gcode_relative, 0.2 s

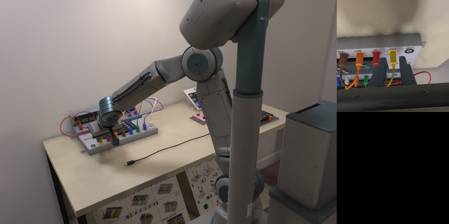R 570 232 69, 66 0 -75, -3 100 -2, 22. Base. Camera -393 517 570, 78 -49 -39, -55 -84 -5

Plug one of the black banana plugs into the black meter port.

G91 G1 X-13.8 Y-20.0 Z16.4 A-3.6 B5.1 C3.9 S21.8
